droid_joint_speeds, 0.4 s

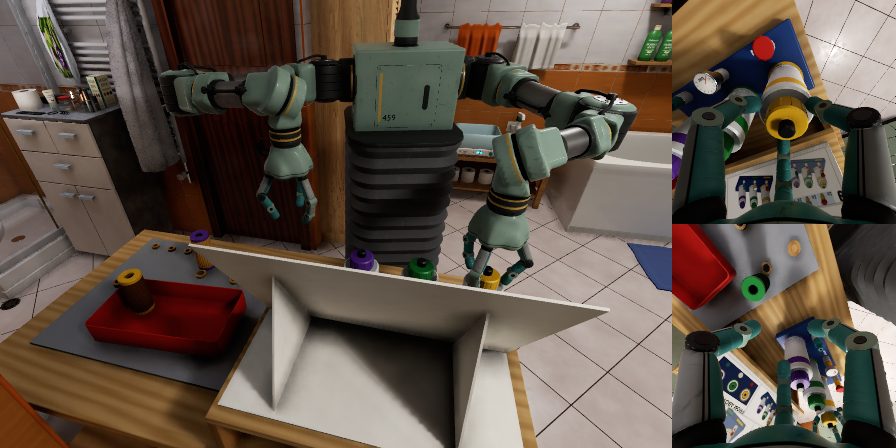R joints 96 59 -87 121 -123 116 98, 416 -284 249, 0 0 -100, -26 96 0, 61, tips 0 -38 146, 34 20 147, -34 19 147. L joints 87 19 -86 79 -130 112 101, 564 82 188, -1 0 -100, 22 98 0, 58, tips 0 36 146, 32 -19 146, -32 -19 147. Torso joints 433. Base. Camera 1042 -192 626, -83 0 -55, 1 100 -2

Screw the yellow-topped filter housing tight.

[0.00, 0.00, 0.00, 0.00, 0.00, 0.00, 0.00, 0.57, 0.000, 0.000, 0.000, 0.000, 0.000, 0.000, 0.000, 0.000, 0.000, -0.15, -0.02, 0.26, 0.01, -0.34, 0.27, 1.63, 0.70, 0.000, -0.017, 0.000, -0.020, 0.012, 0.000, 0.016, 0.010, 0.000, 0.002, 0.000, 0.000, 0.000]
